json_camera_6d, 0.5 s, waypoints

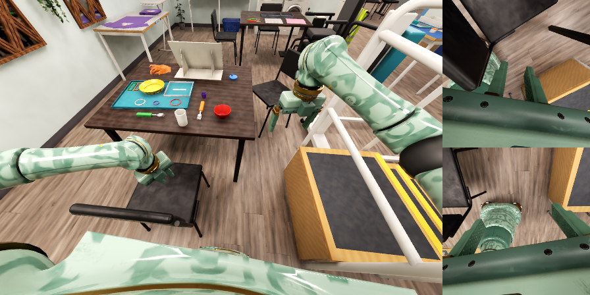R 229 -72 500, 0 62 79, 99 -9 6, 110. L -211 116 575, 13 49 86, 72 -65 26, 28. Base. Head 8 52. Camera 660, 0 -61 -79
{"right": {"position": [0.229, -0.072, 0.500], "rotation": [-0.109, -0.780, 0.616, 0.994, -0.088, 0.064], "gripper": 0.110}, "left": {"position": [-0.211, 0.116, 0.575], "rotation": [-0.683, -0.585, 0.438, 0.718, -0.646, 0.257], "gripper": 0.028}, "base": [0.000, 0.000, 0.000], "head": [0.145, 0.910]}

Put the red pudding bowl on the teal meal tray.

{"right": {"position": [0.228, -0.073, 0.500], "rotation": [-0.109, -0.780, 0.616, 0.994, -0.088, 0.064], "gripper": 0.110}, "left": {"position": [-0.211, 0.116, 0.575], "rotation": [-0.683, -0.584, 0.439, 0.718, -0.646, 0.257], "gripper": 0.028}, "base": [0.044, -0.058, 0.095], "head": [0.145, 0.910]}
